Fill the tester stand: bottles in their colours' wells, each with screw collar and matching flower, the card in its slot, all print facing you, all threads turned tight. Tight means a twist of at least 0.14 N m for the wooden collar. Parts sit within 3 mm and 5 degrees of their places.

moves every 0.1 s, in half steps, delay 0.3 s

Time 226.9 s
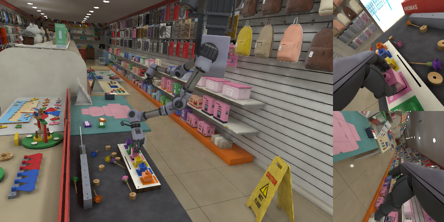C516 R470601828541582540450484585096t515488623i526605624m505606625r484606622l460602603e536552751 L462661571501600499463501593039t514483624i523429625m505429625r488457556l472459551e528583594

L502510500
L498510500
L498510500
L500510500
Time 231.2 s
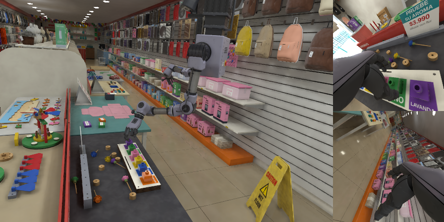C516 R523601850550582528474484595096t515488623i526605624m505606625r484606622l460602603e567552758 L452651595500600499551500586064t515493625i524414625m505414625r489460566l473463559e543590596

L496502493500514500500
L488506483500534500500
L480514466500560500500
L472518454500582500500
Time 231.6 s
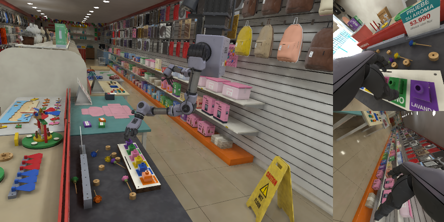C516 R523601850550582528473484595096t515488623i526605624m505606625r484606622l460602603e567552758 L452651595500600500552500585064t515493625i524414625m505414625r489460566l473463559e543590596

L468520449500598500500
L466518448502602500500
L466516448502598500500
L469516451502590500500
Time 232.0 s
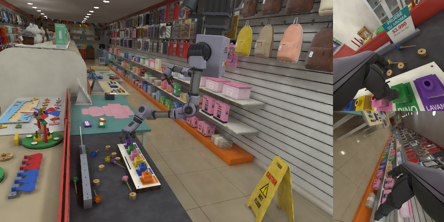C516 R523601849550582528473484595096t515488623i526605624m505606625r484606622l460602603e567552758 L447655588501600499587500550064t515493625i524414625m505414625r489460566l473463559e546590584

L472516456502582500500
L473514460502574500500
L478516466500564500500
L482518475500550500500
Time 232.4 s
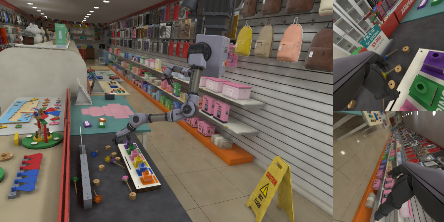C516 R523601849550582528473484595096t515488623i526605624m505606625r484606622l460602603e567552758 L440659577501600499598499482064t515493625i524414625m505414625r489460566l473463559e541586562

L487520484502534500500
L494516490502518500500
L499512496
L500508500
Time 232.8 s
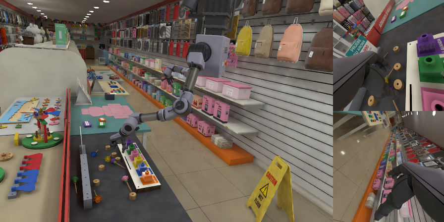C516 R523601849550582528473484595096t515488623i526605624m505606625r484606622l460602603e567552758 L435663571500600499582499442064t515493625i524414625m505414625r489460566l473463559e529580553

hold
hold
hold
L502508500t500497500i500504500m500503500
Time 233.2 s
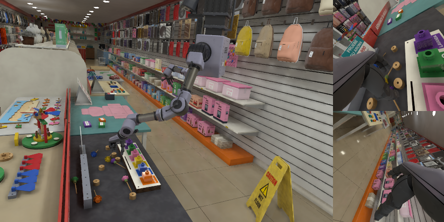C516 R523601850550582528473484595096t515488623i526605624m505606625r484606622l460602603e567552758 L435665570500600500579500438064t515493625i524414625m505414625r489460566l473463559e525579553

L501520502t500493500i499507500m500507500
L501536502t500490500i499510500m500510500
L501546502t500489500i499511500m500511500
L502546500t500490500i499511500m500511500
L502542500t500490500i499510500m500511500
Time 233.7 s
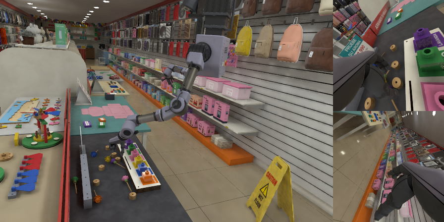C516 R523601849550582528473484595096t515488623i526605624m505606625r484606622l460602603e567552758 L435668570500600500579500438056t515489625i524419625m505418625r489460566l473463559e524580554

L500528500t500491500i500505500m500505500
L500516500t500497500i500504500m500504500
Lt500495499i500503499m500503499
Lt501484495i499509497m500510496r500500497l500500498
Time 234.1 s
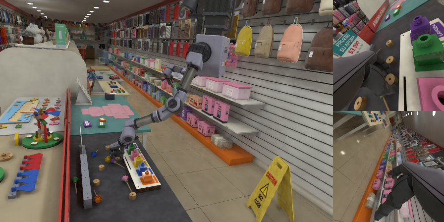C516 R523601849550582528473484595096t515488623i526605624m505606625r484606622l460602603e567552758 L435677570500600500579500438031t515477625i522432625m505432625r489460566l473463559e518580560

Lt502474491i499512496m500513494
Lt502477492i499510497m500512495r500500497l500500497
Li499510498m500513496r500500497
Lt501480494m500512496r500500497l500500498
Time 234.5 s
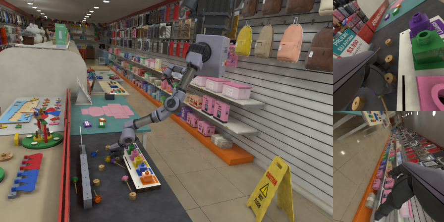C516 R523601849550582528473484595096t515488623i526605624m505606625r484606622l460602603e567552758 L435679570500600500579500438026t515474624i522435625m505433625r489460565l473462558e516580562

Ll500500498
L500490500t501482495i499509497r500500497l500500498
L500478502500498500500t501485496i499508498m500509497l500499498
L504464507498488500500t501487497i500506498m500508497r500499497l500499498
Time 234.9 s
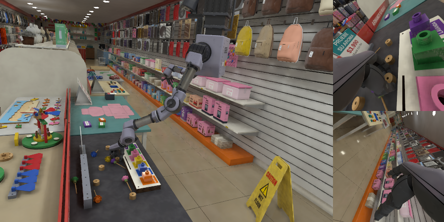C516 R523601849550582528473484595096t515488623i526605624m505606625r484606622l460602603e567552758 L435678570500600500579500438025t515474624i522435625m505433625r489460561l473462556e516580562

L508454517500474500500t501488498i500505499m500507498l500499498
L514454526500460500500t501489498r500499498l500499498
L515454533500448500500i500504499r500499499
L517456539500440500500t501490498r500499499l500499499
